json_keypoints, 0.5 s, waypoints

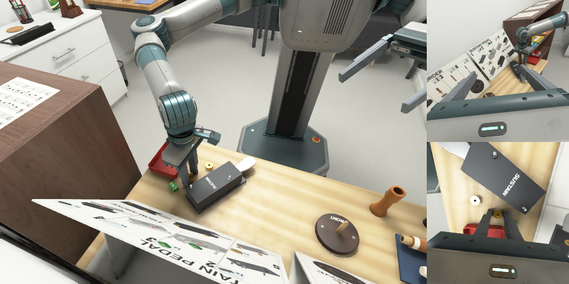R 675 -331 16, 0 0 -100, 97 -23 0, 35. L 587 56 324, 61 -69 -39, -77 -63 -11, 128. Base. Camera 1035 -145 590, -65 -19 -73, -25 97 -3
{"right": {"points": [675.1, -330.7, 135.9, 647.7, -325.0, 16.0, 701.4, -337.5, 15.8]}, "left": {"points": [513.5, 138.2, 370.6, 529.9, 9.3, 316.0, 644.1, 102.0, 331.7]}, "base": [0.0, 0.0, 0.000]}

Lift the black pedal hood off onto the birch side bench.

{"right": {"points": [602.7, -362.9, 201.0, 615.8, -327.9, 83.7, 657.8, -362.9, 90.9]}, "left": {"points": [536.8, 43.6, 317.4, 570.4, -63.1, 251.7, 644.2, 2.4, 257.3]}, "base": [0.1, 0.0, 0.000]}
